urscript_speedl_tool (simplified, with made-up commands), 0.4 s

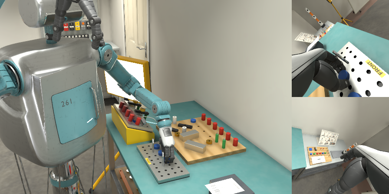R -141 107 597, 0 100 0, 84 0 -54, 96, tips 15 -12 123, 21 106 124, 4 106 125. L 79 732 1112, 0 100 0, -33 0 94, 26, tips 14 -25 125, 24 -65 126, 7 -67 125. Base. Camera 767, -1 37 93, 100 2 0

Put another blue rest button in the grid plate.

right: speedl(in_tool([0.000, 0.000, 0.000, 0.00, 0.00, 0.00]), a=5)
right: rq_move(0)
right: set_thumb([0.000, 0.000, 0.000])
right: set_index([0.000, 0.000, 0.000])
right: set_middle([0.000, 0.000, 0.000])
left: speedl(in_tool([-0.001, 0.000, -0.011, 0.00, 0.00, 0.00]), a=5)
left: rq_move(148)
left: set_thumb([0.001, 0.017, 0.001])
left: set_index([0.000, -0.021, 0.000])
left: set_middle([0.000, -0.020, 0.000])
set_base([0.000, 0.000, 0.000])
